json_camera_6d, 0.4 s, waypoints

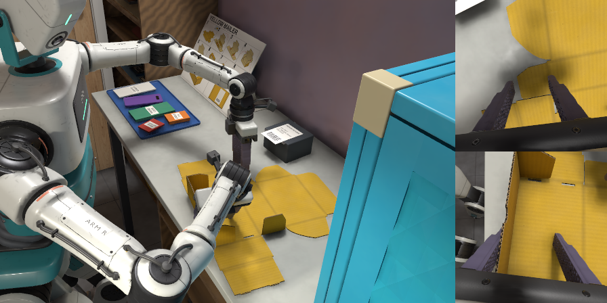R -37 171 1099, -19 44 88, 95 -14 28, 79. L 40 44 1255, 0 85 52, 31 50 -81, 60. Base. Camera 780, 2 -83 -56
{"right": {"position": [-0.037, 0.171, 1.099], "rotation": [-0.249, -0.884, 0.395, 0.950, -0.144, 0.276], "gripper": 0.079}, "left": {"position": [0.040, 0.044, 1.255], "rotation": [0.952, -0.159, 0.264, 0.308, 0.500, -0.810], "gripper": 0.060}, "base": [0.000, 0.000, 0.000]}

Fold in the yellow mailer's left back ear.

{"right": {"position": [-0.037, 0.178, 1.103], "rotation": [-0.236, -0.882, 0.408, 0.950, -0.122, 0.287], "gripper": 0.080}, "left": {"position": [0.037, 0.064, 1.269], "rotation": [0.942, -0.169, 0.291, 0.337, 0.490, -0.804], "gripper": 0.059}, "base": [0.000, 0.000, 0.000]}
